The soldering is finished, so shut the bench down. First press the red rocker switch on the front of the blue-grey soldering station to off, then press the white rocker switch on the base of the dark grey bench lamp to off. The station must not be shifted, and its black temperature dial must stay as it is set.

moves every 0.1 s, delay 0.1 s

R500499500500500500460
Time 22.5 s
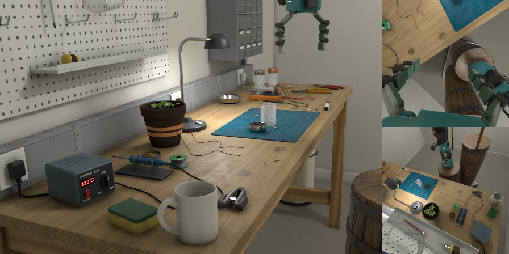C515 R575529545500600500595500531116

R496499497500500500460
R490500492501499500460
R481501486501498501500
R472502480502498502460
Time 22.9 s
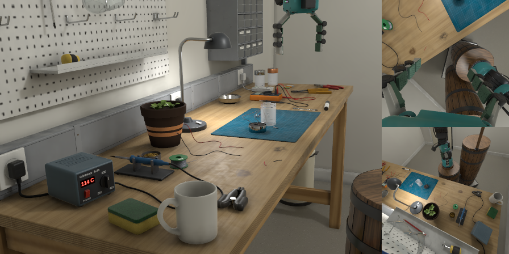C515 R572530542500600501595500532109

R465504474503497502460
R460505470503495502460
R457505468503495503460
R457506468504494504460
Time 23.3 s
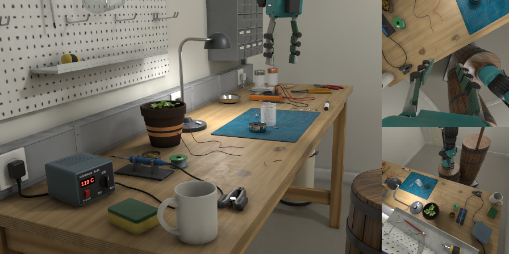C515 R559531533498600505593500537061

R458507467504494504460
R458507467504494504468
R458508467504493504500
R459508467505492505500
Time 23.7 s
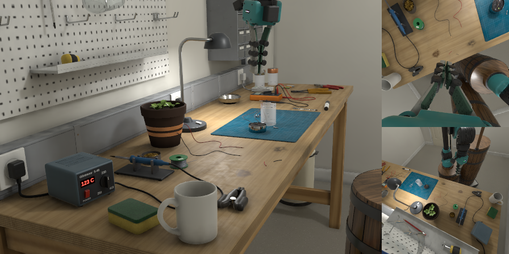C515 R537535517491599512589502546000

R459509468505492505500
R459509468505493505500
R459510467505493505500
R460510467505492505500
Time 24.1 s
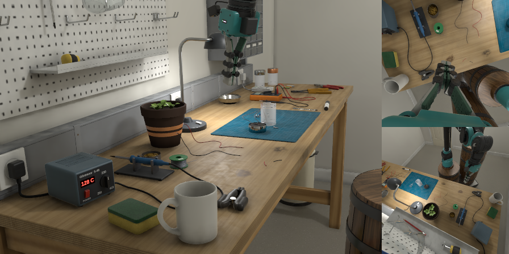C515 R519540502483597519583503556000

R460510468505492504500
R459511468505493504500
R459512469505493505500
R459513469505493505500
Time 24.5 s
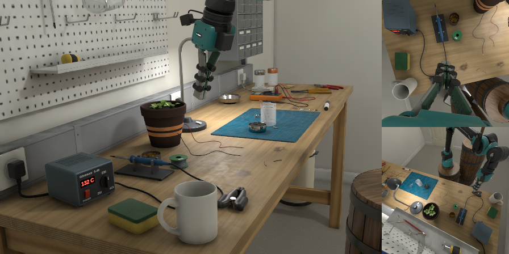C515 R503544490477594523577503564000

R459513469505493504500
R459514470505493504500
R459515471505493504500
R459515471504494504500
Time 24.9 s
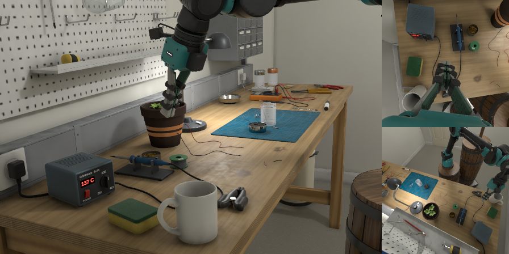C515 R483552474468590529569501572000

R458516473503495504500
R458518474503495503500
R458519477503496503500
R459520479
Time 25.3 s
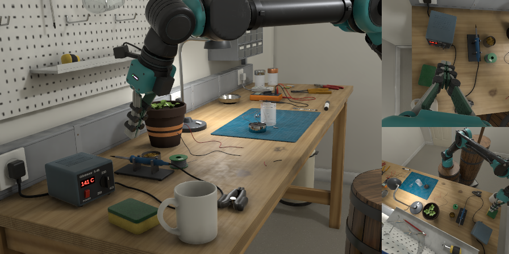C515 R464560463463587531563500577000

R463519484
R469517490500499501500
R478513495
R486509497
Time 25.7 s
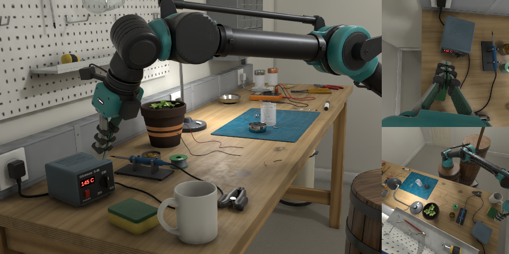C515 R450568457461587531563500578000

R492504499
hold
R501499500
hold
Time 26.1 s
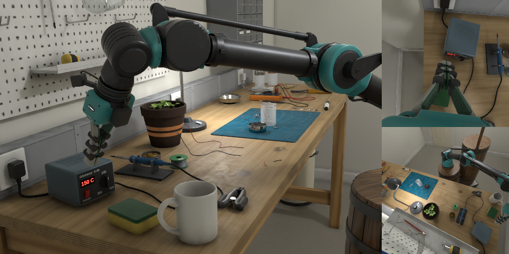C515 R446571456461587531562500578000

hold
hold
hold
R502497500
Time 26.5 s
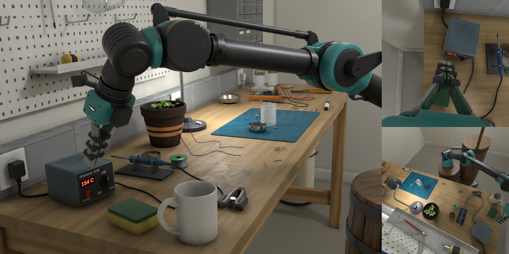C515 R446571456461587531562500578000

hold
hold
hold
hold
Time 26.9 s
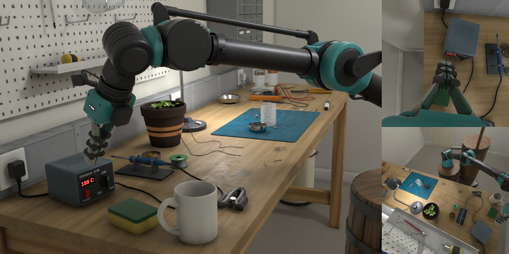C515 R446570456461587531562500578000

hold
hold
R503505501
R504513502
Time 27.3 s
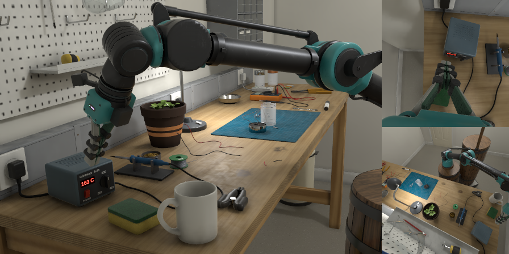C515 R446571456461587531562500578000

R504523503
R504530504
R502533506
R499531508
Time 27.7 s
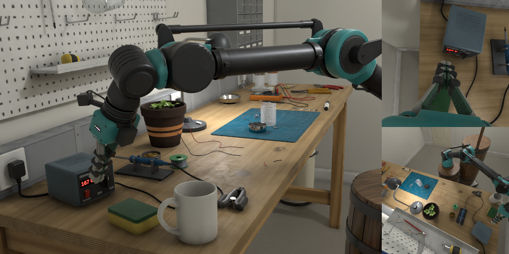C515 R447582457460586531562500578000

R494523510
R490514512
R490506511
R492501508
